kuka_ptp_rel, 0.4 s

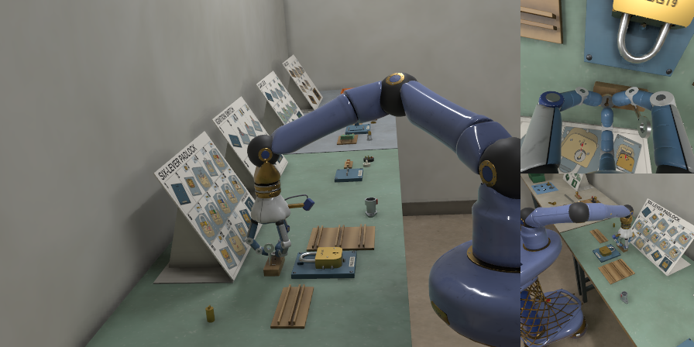R joints -97 -70 -113 85 -66 70 -53, 433 -380 25, -1 0 -100, 68 73 -1, 17, tips 0 -17 132, 15 8 133, -14 8 133. Torso joints 560. Base. Camera 707 1006 617, -18 -95 -27, -97 21 -10

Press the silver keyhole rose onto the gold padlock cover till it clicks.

PTP_REL {A1 0.19, A2 0.57, A3 0.44, A4 0.05, A5 0.48, A6 0.51, A7 -0.15}
GRIP(2.4)
